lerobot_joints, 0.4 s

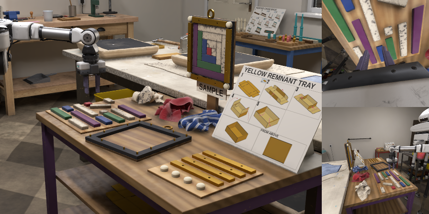R joints -72 99 90 115 82 86 52, 671 101 128, 0 -1 -100, 100 -9 0, 37. Torso joints 636. Base. Camera -234 -1726 642, 54 79 -28, 83 -57 0
{"j1.pos": -71.5, "j2.pos": 98.5, "j3.pos": 90.1, "j4.pos": 115.4, "j5.pos": 81.7, "j6.pos": 85.8, "j7.pos": 51.6, "grip.pos": 34, "t1.pos": 636.2, "forward.pos": 0.0, "left.pos": 0.0, "turn_left.pos": 0.0}

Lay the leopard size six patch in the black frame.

{"j1.pos": -73.7, "j2.pos": 96.6, "j3.pos": 93.7, "j4.pos": 111.4, "j5.pos": 85.1, "j6.pos": 83.8, "j7.pos": 53.0, "grip.pos": 34, "t1.pos": 636.3, "forward.pos": 0.0, "left.pos": 0.0, "turn_left.pos": 0.0}
